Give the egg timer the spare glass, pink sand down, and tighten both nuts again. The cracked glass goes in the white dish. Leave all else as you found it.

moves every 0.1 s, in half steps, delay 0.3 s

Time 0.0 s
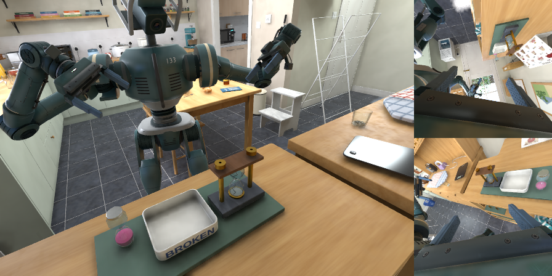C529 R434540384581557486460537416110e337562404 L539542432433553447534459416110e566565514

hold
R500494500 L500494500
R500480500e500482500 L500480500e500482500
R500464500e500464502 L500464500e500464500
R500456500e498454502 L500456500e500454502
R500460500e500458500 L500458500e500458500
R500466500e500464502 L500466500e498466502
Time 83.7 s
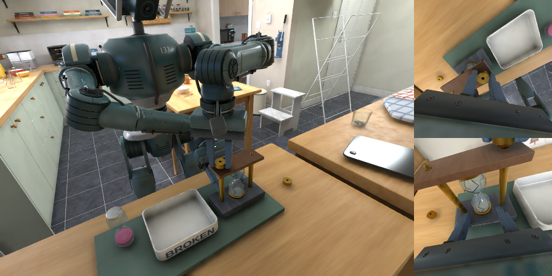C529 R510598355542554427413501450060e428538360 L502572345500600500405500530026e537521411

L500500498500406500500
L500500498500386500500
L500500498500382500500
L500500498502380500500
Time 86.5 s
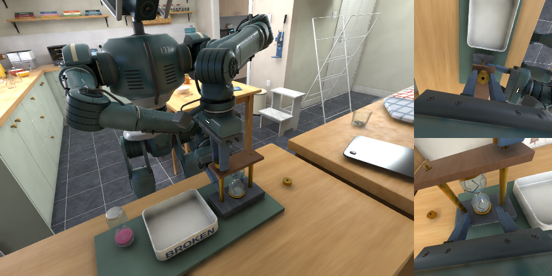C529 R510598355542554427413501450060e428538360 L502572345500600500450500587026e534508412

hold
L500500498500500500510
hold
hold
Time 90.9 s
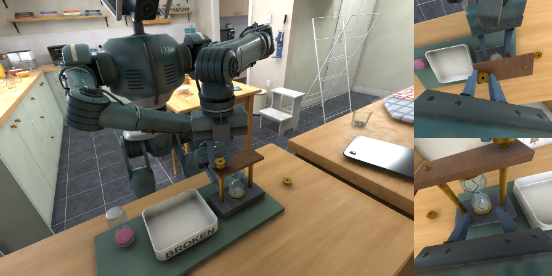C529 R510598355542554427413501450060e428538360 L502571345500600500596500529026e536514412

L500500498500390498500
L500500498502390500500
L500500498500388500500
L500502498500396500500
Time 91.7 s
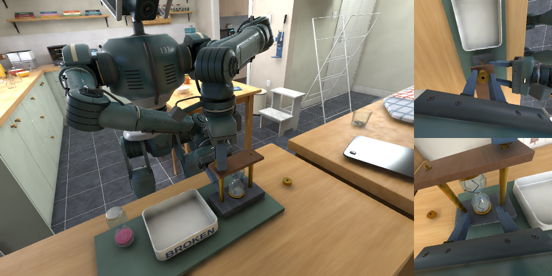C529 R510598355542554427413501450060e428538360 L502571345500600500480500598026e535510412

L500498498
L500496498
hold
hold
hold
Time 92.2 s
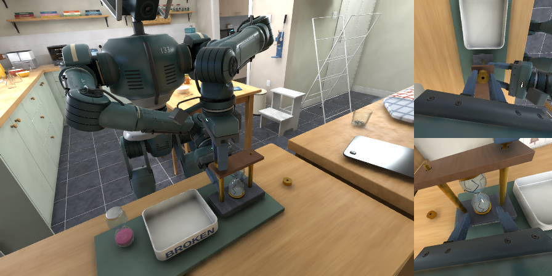C529 R510598355542554427413501450060e428538360 L502571345500600500475500597026e534509412

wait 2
R497502506 L502486498496504500500
R493486513 L508470501492510497500
R481470530 L529456515483526492500
R463458545502500500500 L553452531475544489500
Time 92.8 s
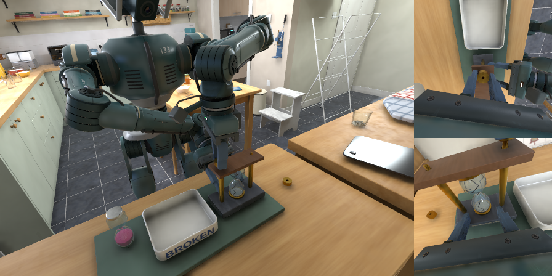C529 R510598355542554427413501450060e427538360 L502570345500600500476500597026e535508412

R441444544509498507500 L579460550473558485500e585470593
R423432531517496514500 L596476562476564482500
R408424513521494516500 L602494568484566478500
R403424500522492518500e398432470 L598512568492566479500
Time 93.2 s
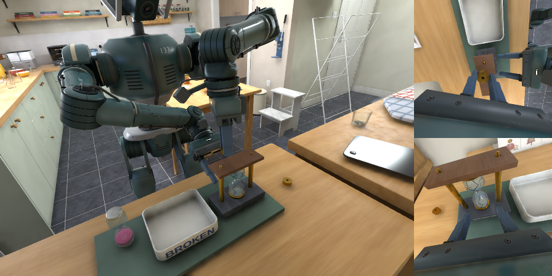C529 R505592361542556429414501450060e426536359 L508562348504599487495513599026e542504420

R403426486526492521500 L590536565500566480500
R404426474526490521503 L584560561506566480500
R410432457526490519500 L566588549514566483500e526540545
R414436439526490519504 L546608539521568486500e514538518
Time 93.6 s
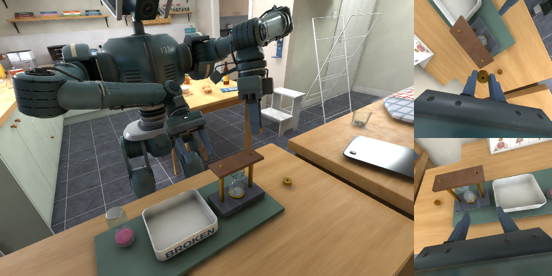C529 R484575365538571441417498445060e403520350 L531561364507595471549522584026e562507449

R423446424526490519500 L527616529527568491500e503536486
R434456415524490516500 L518618522533564495500
R448464418523492514500 L512606517532554501500
R457472429519494512503 L507588515528542505500
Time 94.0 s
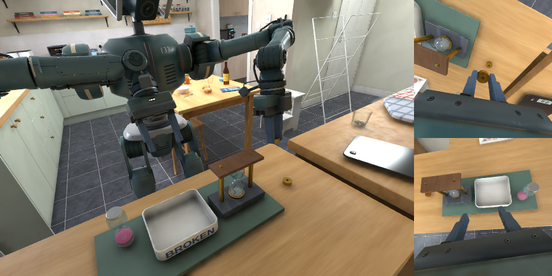C529 R465561354530586459421498438067e376513351 L543581374505598479585507552026e566515454

R471480451513494509500 L503564508516524502500
R481488468507496507500 L502544502
R489494485 L500528500
L500518500
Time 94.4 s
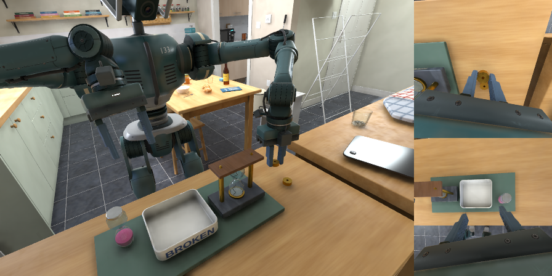C529 R455554338523594474425501434070e368513353 L545602378500600500598500519026e564523446

L500508500
hold
hold
hold
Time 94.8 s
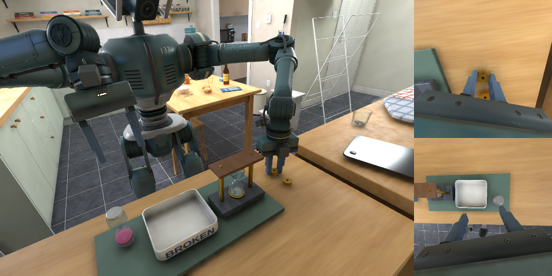C529 R453552336521595477426500433070e367513353 L545608378500600500599500517026e564525445

hold
L500500500
hold
hold
hold
L500500500500500500518
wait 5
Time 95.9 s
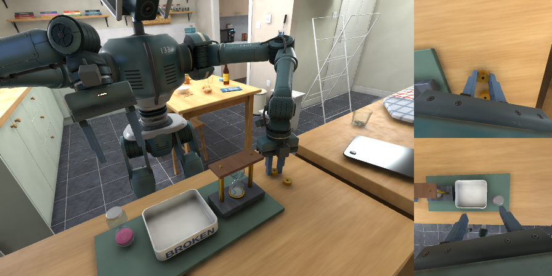C529 R453552336521595477426500433070e368513353 L545608378500600500599500517026e564525445

hold
hold
L500494500
L500480500
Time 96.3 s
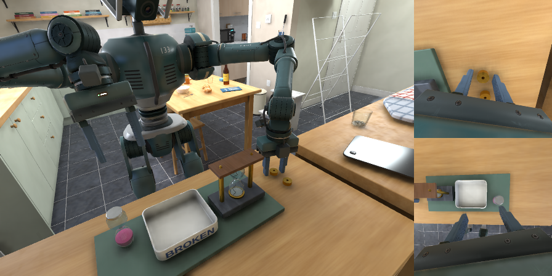C529 R453552336521595477426500433070e368513353 L545608378500600500599500517044e564525445

L498458498498506502500
L494432495495522506500
L491410493495540510500
L485390488491552513500
L479382484489556513500
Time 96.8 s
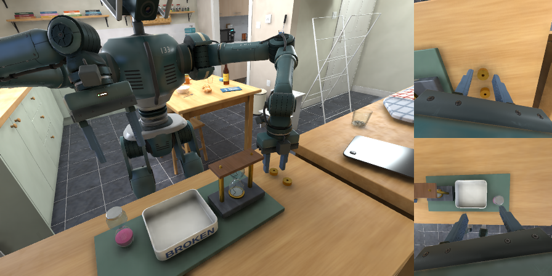C529 R453552336521595477426500433070e368513353 L545601377499600499599501513044e565522447

L468384477487558511500e494462501
L453398463485558511512
R500500498 L431418445485558511500
L416444433483558510521
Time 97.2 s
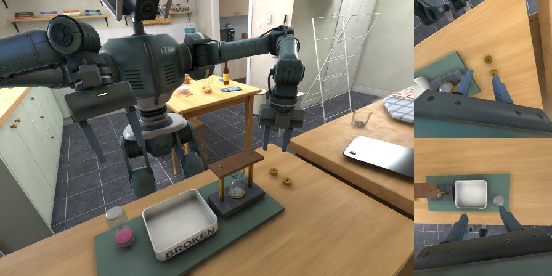C529 R453552336521595477426500433070e368513353 L542581375491599494598508480044e565517451

L407472426481558508500
L411494429479552506511
L422512440481544506500
L444522456483534504500
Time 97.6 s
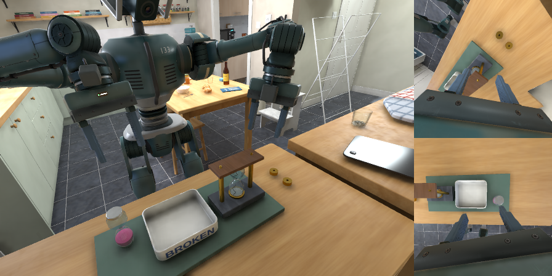C529 R453552335521595477426500433070e368513353 L529563364480597489580510440064e561512442

L470526475488524503500
L487524489494514501500
L496514496498506502500
hold
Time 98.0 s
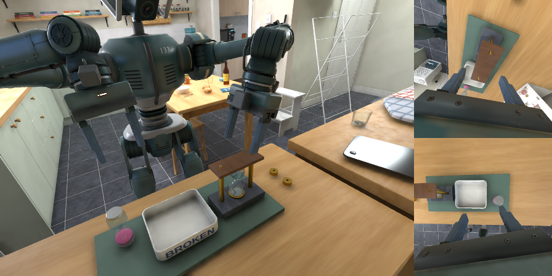C529 R453552335521595477426500433070e368513353 L512565351472595484553502415075e554516429

hold
hold
hold
hold
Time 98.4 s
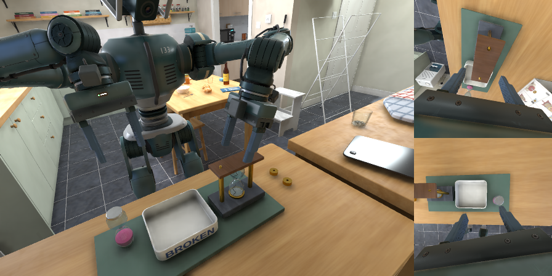C529 R453552335521595477426500433070e368513353 L511567350470594484549500413075e554517429

hold
hold
hold
L500500502
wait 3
L500514502
L498530504498500500494e504506502
L498540502
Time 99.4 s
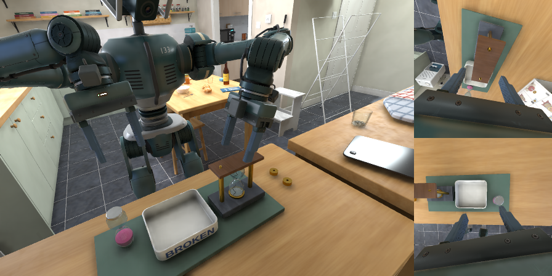C529 R453552335521595477426500433070e368513353 L511567350470594484549500413075e555517429

L500540502500500500489
L500536502
L500528500
L500516500
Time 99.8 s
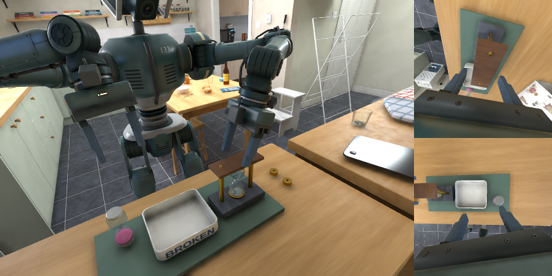C529 R453552335521595477426500433070e368513353 L510573350470594483549500413065e555520429

hold
hold
L500498500500500500483
hold
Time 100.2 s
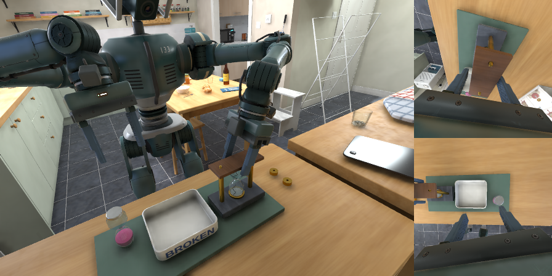C529 R453552335521595477426500433070e368513353 L511578351470594483549500413063e555522429

L500500500
hold
hold
hold
hold
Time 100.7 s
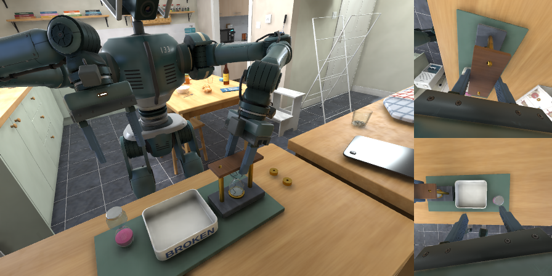C529 R453552335521595477426500433070e368513353 L511578350470594483549500413051e555521429

hold
L500490502
L500478502
L500464500
L502458502
L521452516
R502500500 L547454535
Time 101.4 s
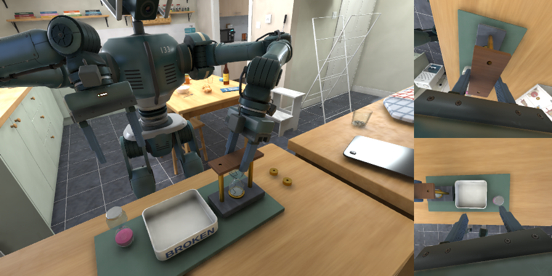C529 R453552335521595477426500433070e368513353 L511574351470594483549500413051e555520430

R518502504500494500500 L573472555
R537506510500488500500 L593490572e546500587
R561510514502480500500 L603500579e543504595
R579512518502472500500 L601500578
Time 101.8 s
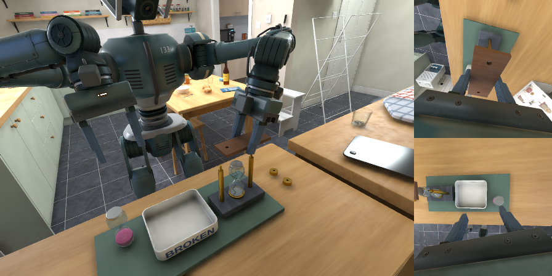C529 R454552335522595477426500433070e368513353 L517566356470594483549500413051e558517434

R597514520500466498500 L588500567
R610518523498462498500 L575500558
R618518526498460498500 L554502542
R620518526498460496500 L535500528
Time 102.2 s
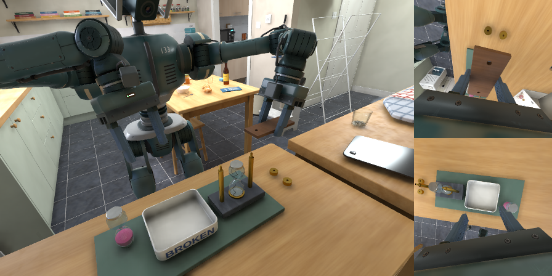C529 R471555339526595482441501419070e382514350 L540566374470594483549500413051e568519458

R618520526499460494500 L517500512
R610524525499462494494 L506500503
R592528525497466494500
R572532521497472494494
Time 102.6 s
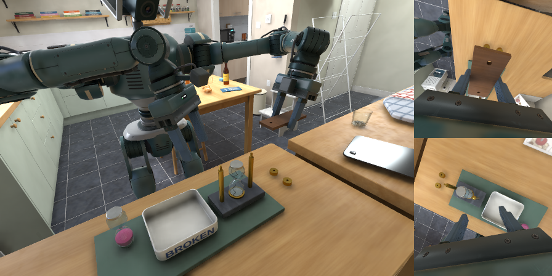C529 R496559345532594490468501405070e404517351 L548566380470594483549500413051e569520465

R545528514496482496500
R525524511498488498500
R512512505
hold
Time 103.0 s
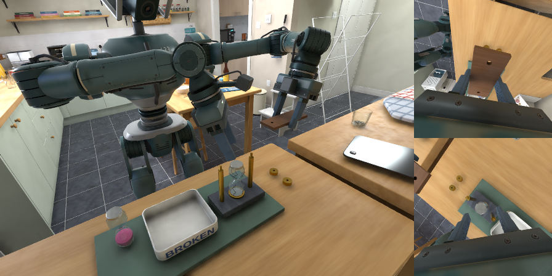C529 R512565350536593496488500401059e417522354 L548566380470594483549500413051e569520465

hold
hold
hold
hold
hold
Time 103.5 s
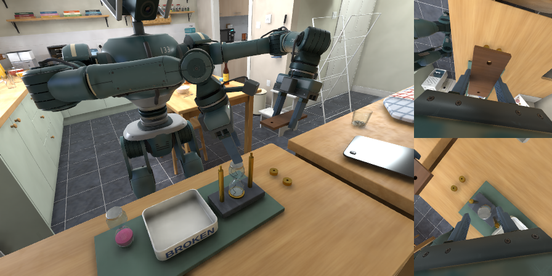C529 R513567351537593496490500400059e418523355 L548566380470594483549500413051e569520465

R502514500
R502530500
R502544500
R502548500500500500495
R502548502
R502544502
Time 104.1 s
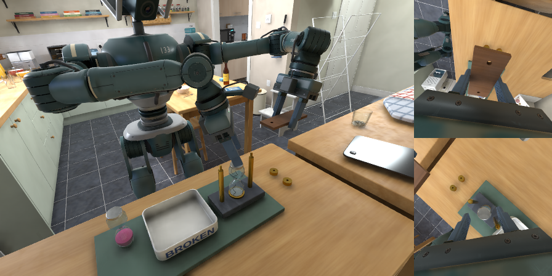C529 R513571351537593496490500400059e418526355 L548566380470594483549500413051e569520465

R500536500
R500528500
R498516500
hold
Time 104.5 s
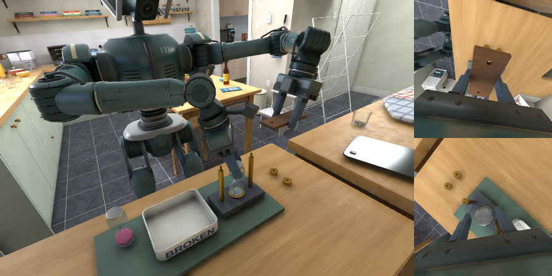C529 R514580351537593496490500400054e418530355 L548566380470594483549500413051e569520465

hold
R500500500500498500482
hold
hold
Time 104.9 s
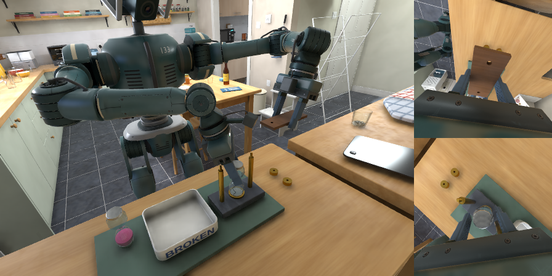C529 R514584351537593496490500400054e418532355 L548566380470594483549500413051e569520465

hold
hold
hold
hold
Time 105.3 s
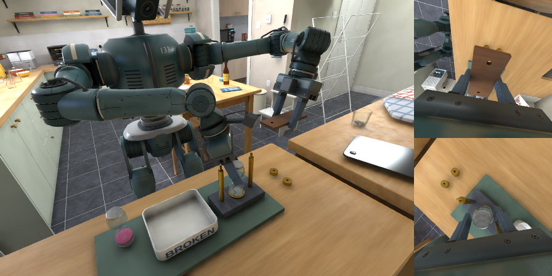C529 R514584351537593497491500400054e418532355 L548566380470594483549500413051e569520465

hold
hold
R500498500500500500497
hold
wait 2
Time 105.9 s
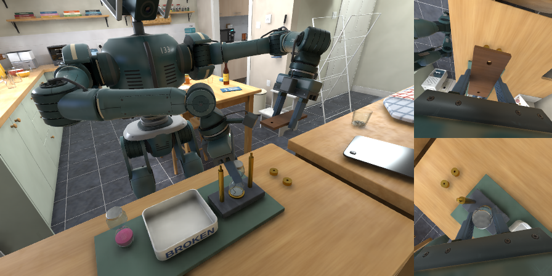C529 R514584351537593497491500400039e418532355 L548566380470594483549500413051e569520465

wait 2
R500484500
R500466502
R498444504
R489432511500502500500
R461434530500506500500
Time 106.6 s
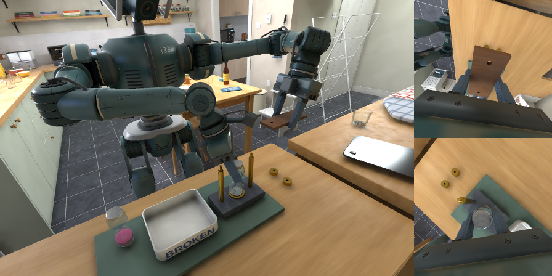C529 R514583351537593497491500400038e418531355 L548566380470594483549500413051e569520465

R430450541500512500500e432462481
R409474507500516500500e414476479
R401494460502516500500e403490482
R409506423502516500500e413506487
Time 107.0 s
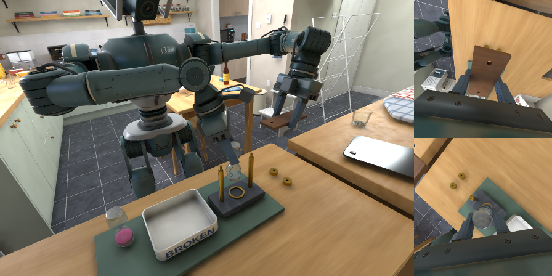C529 R508568355537593495488500401038e411522352 L548566380470594483549500413051e569520465

R421510406500516500500e428510493
R431524405500514502500
R438546413500514502500
R460568442
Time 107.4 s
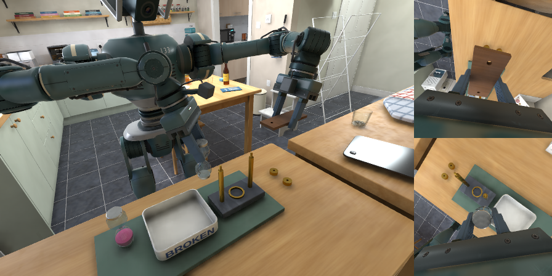C529 R489567345537593491476500403038e392522349 L548566380470594483549500413051e569520465

R480578474
R495566493500500500500
R498548498
R500528500
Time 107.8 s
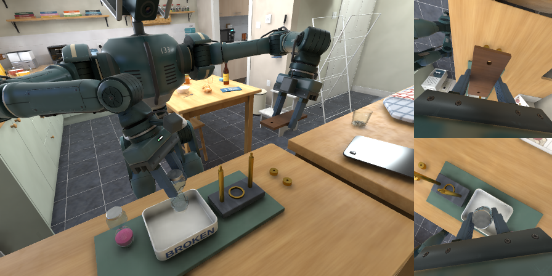C529 R478578330535593488469500405038e385529349 L548566380470594483549500413051e569520465

R500520502
hold
hold
R500500500
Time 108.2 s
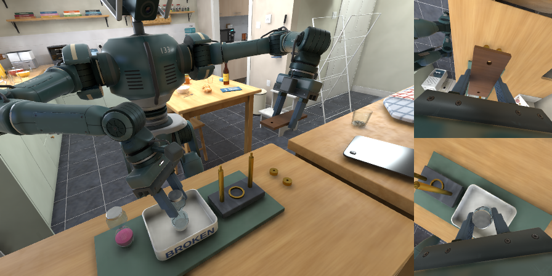C529 R478587329535593488468500405038e384532349 L548566380470594483549500413051e569520465

hold
hold
R500500500500500500517
hold
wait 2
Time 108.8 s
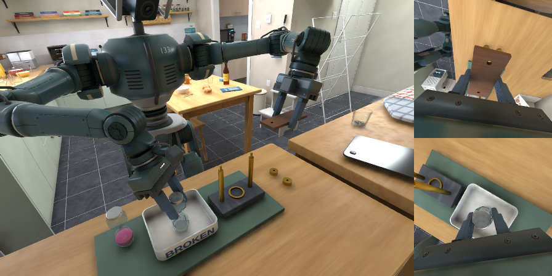C529 R478588329535593488468500405041e385532349 L548566380470594483549500413051e569520465

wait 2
R500492500
R500476500
R500454500
R498434500
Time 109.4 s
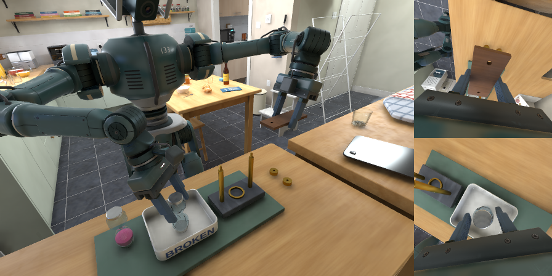C529 R478588329535593488468500405055e385532349 L548566380470594483549500413051e569520465

R479432494500498502503
R445442487502496504500
R415466482502496504505
R400492478502494502500
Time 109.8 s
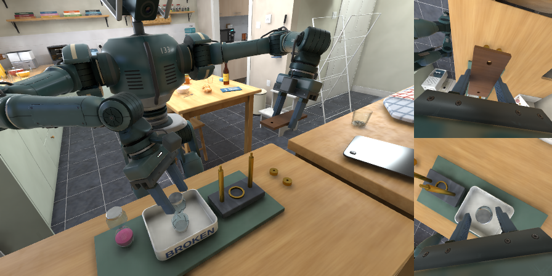C529 R477577329535593488469500405055e383527349 L548566380470594483549500413051e569520465

R401508480502494502500e420502520
R415512484502496504500e436498520
R437510488
R459508490502498502500
